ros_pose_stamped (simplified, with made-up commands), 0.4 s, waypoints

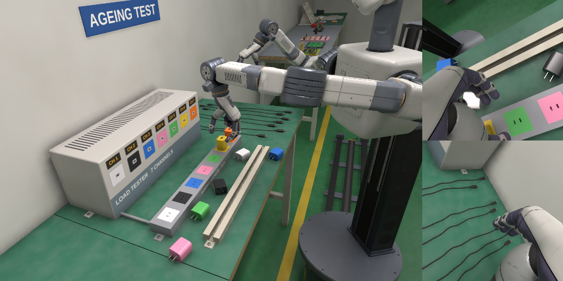R 356 -484 210, 0 0 -100, 100 0 0, 96, tips 15 -12 123, 21 106 124, 4 106 125, -13 107 122, -28 104 102. L 586 -17 140, 40 -9 -91, 81 -43 40, 47, tips 15 -16 124, 24 -78 125, 6 -78 125, -10 -40 66, -22 -40 59. Base. Camera 725 856 608, -10 -87 -49, -99 16 -7
right_pose: {position: {x: 0.3564, y: -0.4844, z: 0.2104}, orientation: {x: -0.707, y: -0.707, z: 0.000, w: 0.000}}
right_gripper: {position: 0.0960}
right_thumb: {thumb_x: 0.0149, thumb_y: -0.0120, thumb_z: 0.1231}
right_index: {index_x: 0.0211, index_y: 0.1056, index_z: 0.1242}
right_middle: {middle_x: 0.0039, middle_y: 0.1063, middle_z: 0.1253}
right_ring: {ring_x: -0.0126, ring_y: 0.1067, ring_z: 0.1216}
right_little: {little_x: -0.0282, little_y: 0.1044, little_z: 0.1022}
left_pose: {position: {x: 0.5856, y: -0.0172, z: 0.1400}, orientation: {x: 0.831, y: 0.515, z: 0.148, w: 0.147}}
left_gripper: {position: 0.0470}
left_thumb: {thumb_x: 0.0150, thumb_y: -0.0159, thumb_z: 0.1243}
left_index: {index_x: 0.0242, index_y: -0.0777, index_z: 0.1249}
left_middle: {middle_x: 0.0062, middle_y: -0.0780, middle_z: 0.1250}
left_ring: {ring_x: -0.0097, ring_y: -0.0400, ring_z: 0.0663}
left_little: {little_x: -0.0216, little_y: -0.0396, little_z: 0.0594}
base: {forward: 0.0000, left: 0.0000, turn_left: 0.000}

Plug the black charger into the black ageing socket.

left_pose: {position: {x: 0.5911, y: 0.0094, z: 0.1429}, orientation: {x: 0.916, y: 0.302, z: 0.188, w: 0.187}}
left_gripper: {position: 0.0467}
left_thumb: {thumb_x: 0.0152, thumb_y: -0.0161, thumb_z: 0.1242}
left_index: {index_x: 0.0242, index_y: -0.0778, index_z: 0.1248}
left_middle: {middle_x: 0.0061, middle_y: -0.0780, middle_z: 0.1248}
left_ring: {ring_x: -0.0097, ring_y: -0.0400, ring_z: 0.0664}
left_little: {little_x: -0.0215, little_y: -0.0396, little_z: 0.0589}
base: {forward: 0.0000, left: -0.0001, turn_left: 0.000}
